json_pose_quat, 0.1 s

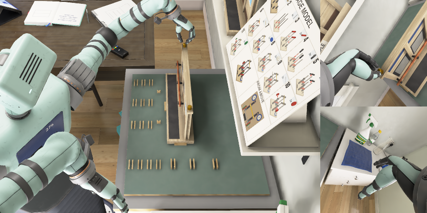R 430 -54 282, 0 0 -100, 100 0 0, 81, tips 13 -10 103, 18 89 104, 3 90 105. L 246 681 232, 0 0 -100, -96 -29 0, 10, tips 13 -27 104, 18 -50 105, 3 -50 105. Base. Camera 746 -316 1106, -34 56 -76, 85 53 0
{"right": {"position": [0.430, -0.054, 0.282], "rotation": [0.002, -0.707, -0.707, 0.000], "gripper": 0.081, "thumb": [0.013, -0.010, 0.103], "index": [0.018, 0.089, 0.104], "middle": [0.003, 0.090, 0.105]}, "left": {"position": [0.246, 0.681, 0.232], "rotation": [0.003, -0.804, 0.595, 0.000], "gripper": 0.010, "thumb": [0.013, -0.027, 0.104], "index": [0.018, -0.050, 0.105], "middle": [0.003, -0.050, 0.105]}, "base": [0.000, 0.000, 0.000]}

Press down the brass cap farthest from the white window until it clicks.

{"left": {"position": [0.247, 0.682, 0.230], "gripper": 0.003, "thumb": [0.013, -0.031, 0.104], "index": [0.018, -0.045, 0.105], "middle": [0.003, -0.045, 0.105]}}
